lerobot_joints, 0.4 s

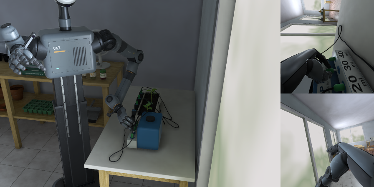R joints -52 100 76 138 -136 46 -56, 504 -207 637, 72 50 -47, 69 -58 44, 96, tips 17 -13 122, 29 106 123, 6 107 125, -18 107 121. L joints -28 59 -56 107 -78 -66 76, 269 303 97, 45 66 -61, -88 44 -17, 1, tips 17 -35 123, 25 -59 125, 6 -45 63, -14 -43 57. Torso joints 847. Base. Camera 1576 -243 997, -82 37 -43, 41 91 1
{"right_j1.pos": -51.5, "right_j2.pos": 99.9, "right_j3.pos": 76.2, "right_j4.pos": 138.4, "right_j5.pos": -135.6, "right_j6.pos": 46.0, "right_j7.pos": -56.1, "right_grip.pos": 100, "right_thumb_x.pos": 16.8, "right_thumb_y.pos": -12.7, "right_thumb_z.pos": 121.9, "right_index_x.pos": 29.1, "right_index_y.pos": 106.0, "right_index_z.pos": 123.5, "right_middle_x.pos": 5.6, "right_middle_y.pos": 107.0, "right_middle_z.pos": 124.6, "right_ring_x.pos": -18.0, "right_ring_y.pos": 106.8, "right_ring_z.pos": 121.1, "left_j1.pos": -28.2, "left_j2.pos": 58.6, "left_j3.pos": -56.3, "left_j4.pos": 106.7, "left_j5.pos": -77.9, "left_j6.pos": -66.0, "left_j7.pos": 76.4, "left_grip.pos": 1, "left_thumb_x.pos": 17.4, "left_thumb_y.pos": -34.6, "left_thumb_z.pos": 123.3, "left_index_x.pos": 24.6, "left_index_y.pos": -58.8, "left_index_z.pos": 124.5, "left_middle_x.pos": 5.6, "left_middle_y.pos": -44.9, "left_middle_z.pos": 63.4, "left_ring_x.pos": -13.5, "left_ring_y.pos": -42.5, "left_ring_z.pos": 56.8, "t1.pos": 846.8, "forward.pos": 0.0, "left.pos": 0.0, "turn_left.pos": 0.0}

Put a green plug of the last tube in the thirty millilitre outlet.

{"right_j1.pos": -51.5, "right_j2.pos": 99.9, "right_j3.pos": 76.2, "right_j4.pos": 138.4, "right_j5.pos": -135.6, "right_j6.pos": 46.0, "right_j7.pos": -56.1, "right_grip.pos": 100, "right_thumb_x.pos": 16.8, "right_thumb_y.pos": -12.7, "right_thumb_z.pos": 121.9, "right_index_x.pos": 29.1, "right_index_y.pos": 105.9, "right_index_z.pos": 123.5, "right_middle_x.pos": 5.6, "right_middle_y.pos": 107.0, "right_middle_z.pos": 124.6, "right_ring_x.pos": -18.0, "right_ring_y.pos": 106.8, "right_ring_z.pos": 121.1, "left_j1.pos": -27.8, "left_j2.pos": 57.9, "left_j3.pos": -56.6, "left_j4.pos": 105.3, "left_j5.pos": -78.3, "left_j6.pos": -65.8, "left_j7.pos": 77.0, "left_grip.pos": 0, "left_thumb_x.pos": 19.3, "left_thumb_y.pos": -41.6, "left_thumb_z.pos": 121.3, "left_index_x.pos": 23.5, "left_index_y.pos": -51.1, "left_index_z.pos": 121.7, "left_middle_x.pos": 5.6, "left_middle_y.pos": -45.1, "left_middle_z.pos": 63.9, "left_ring_x.pos": -13.4, "left_ring_y.pos": -42.6, "left_ring_z.pos": 56.8, "t1.pos": 846.8, "forward.pos": 0.0, "left.pos": 0.0, "turn_left.pos": 0.0}
